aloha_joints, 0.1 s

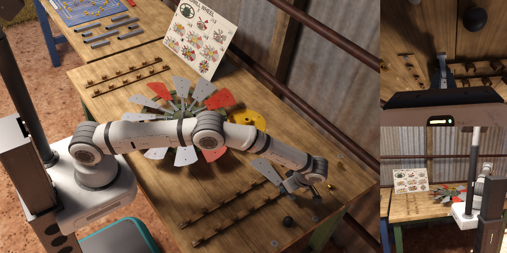R joints 39 68 48 16 77 -135, 630 -382 48, -1 35 -94, -100 -1 1, 11. Torso joints 564. Base. Camera -102 -830 1202, 38 57 -73, 84 -53 2
[0.676, 1.189, 0.844, 0.275, 1.353, -2.350, 0.10, 0.564, 0.000, 0.000, 0.000]

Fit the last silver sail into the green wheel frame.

[0.676, 1.182, 0.845, 0.274, 1.358, -2.348, 0.00, 0.564, 0.000, 0.000, -0.001]
